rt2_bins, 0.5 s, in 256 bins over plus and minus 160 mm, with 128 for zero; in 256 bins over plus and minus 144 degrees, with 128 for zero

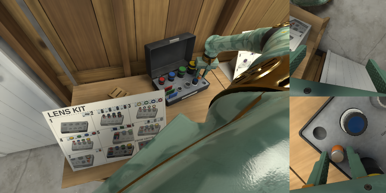R 286 -676 866, 0 0 -100, 71 70 0, 33. L 363 268 1127, 0 1 -100, 30 95 1, 110. Base. Head -42 55. Camera 95 -48 1444, 43 -38 -82, -67 -74 0

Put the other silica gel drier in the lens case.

0 132 138 159 130 130 130 158 128 128 128 128 128 128 0 128 128 128 128 128
